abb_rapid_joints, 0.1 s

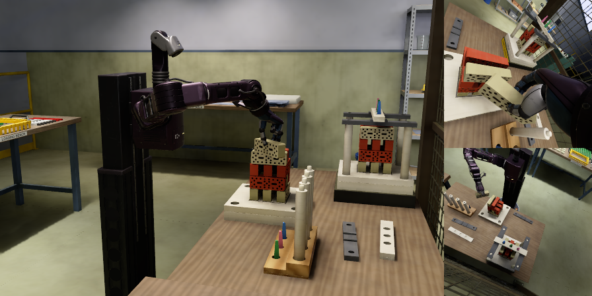R joints 117 55 -106 108 104 -54 2, 495 -136 291, 1 -1 -100, 66 75 0, 24, tips 12 21 104, 19 58 105, 6 58 105, -8 35 47, -18 35 43. Torso joints 644. Base. Camera 750 -1594 586, -27 94 -21, 96 28 0
MoveAbsJ [116.8,54.7,-106.3,107.6,104.1,-54.4,2.3], vmax, fine, tool0;
g_MoveTo 24.3;
Set_thumb [12.4,20.7,104.3];
Set_index [19.4,57.6,105.2];
Set_middle [5.5,57.7,105.2];
Set_ring [-8.4,35.3,47.3];
Set_little [-18.2,35.3,42.7];
Set_torso [643.6];
Set_base [0.0,0.0,0.0];

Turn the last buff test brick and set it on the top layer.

MoveAbsJ [117.2,47.1,-102.4,102.8,113.0,-56.9,-6.1], vmax, fine, tool0;
g_MoveTo 9.4;
Set_thumb [14.6,45.4,96.0];
Set_index [18.2,44.1,101.4];
Set_middle [4.9,45.2,100.6];
Set_ring [-8.6,35.5,47.2];
Set_little [-17.6,34.5,43.3];
Set_base [-0.1,-0.2,0.0];
